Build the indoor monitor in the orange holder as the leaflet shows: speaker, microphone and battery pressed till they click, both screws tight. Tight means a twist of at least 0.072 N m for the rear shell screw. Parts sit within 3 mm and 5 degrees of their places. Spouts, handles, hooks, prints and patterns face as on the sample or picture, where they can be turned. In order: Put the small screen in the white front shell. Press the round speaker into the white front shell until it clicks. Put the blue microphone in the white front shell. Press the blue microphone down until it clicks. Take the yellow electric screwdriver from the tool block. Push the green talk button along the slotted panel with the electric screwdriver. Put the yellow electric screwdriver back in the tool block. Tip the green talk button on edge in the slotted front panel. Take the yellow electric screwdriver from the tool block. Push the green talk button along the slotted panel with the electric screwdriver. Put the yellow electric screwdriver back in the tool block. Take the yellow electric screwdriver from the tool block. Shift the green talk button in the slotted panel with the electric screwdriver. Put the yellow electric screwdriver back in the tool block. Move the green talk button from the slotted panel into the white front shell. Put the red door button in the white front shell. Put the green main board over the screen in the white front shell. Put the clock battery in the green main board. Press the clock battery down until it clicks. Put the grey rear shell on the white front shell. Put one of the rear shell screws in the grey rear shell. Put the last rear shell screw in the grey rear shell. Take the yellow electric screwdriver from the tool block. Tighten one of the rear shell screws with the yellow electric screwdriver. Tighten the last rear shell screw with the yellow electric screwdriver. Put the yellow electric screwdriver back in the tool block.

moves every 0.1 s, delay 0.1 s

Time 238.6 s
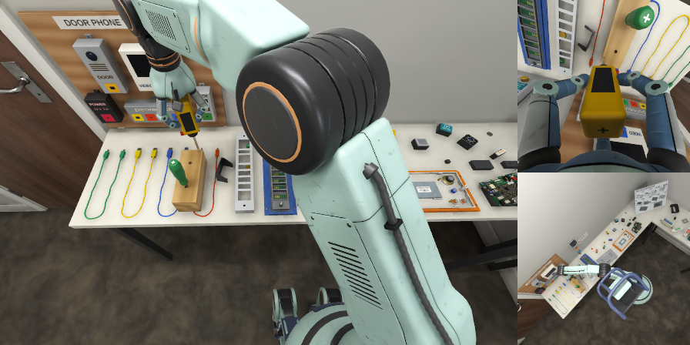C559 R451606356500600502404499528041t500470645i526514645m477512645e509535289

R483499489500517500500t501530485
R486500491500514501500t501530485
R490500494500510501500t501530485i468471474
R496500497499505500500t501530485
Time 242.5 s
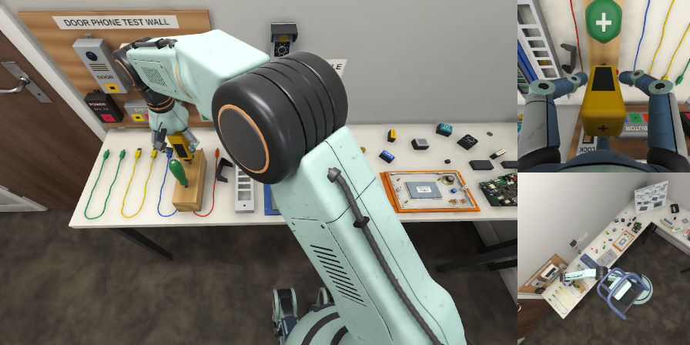C558 R445628352500600503413499549058t500462646i533518646m468518646e504540291

R500484500
R500478500499500500500
R501472499
R501468499499500500500
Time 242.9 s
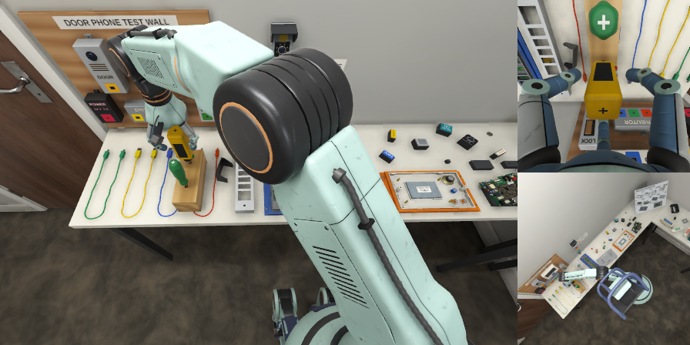C558 R445622352500600502413499549074t500455646i539522647m461522647e504539290

R500469499
R500475499499500500500
R500483500
R500490500
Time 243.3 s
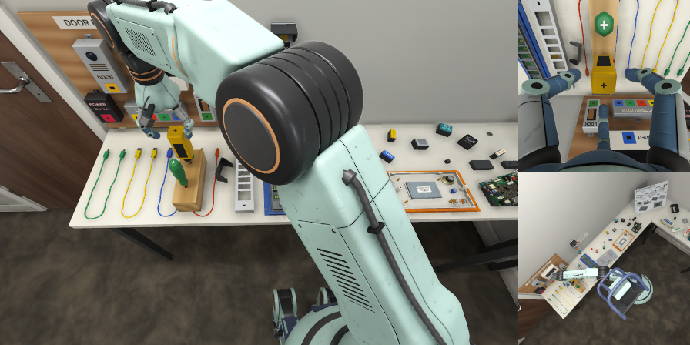C558 R445608351500600501413500549074t500454646i539523647m461522647e505536288

R500495500
hold
hold
hold
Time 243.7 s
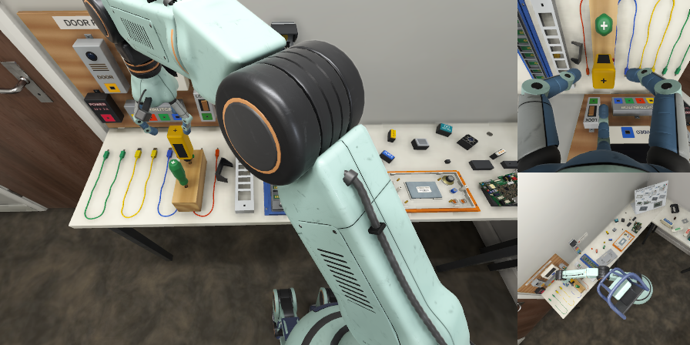C558 R445606351500600501413500549074t500454646i539523647m461522647e505536288

hold
R505499500500500501500t500490500i509505500m491506500
R512498500
R523496499499501502500t500492500
R533497499499501503500
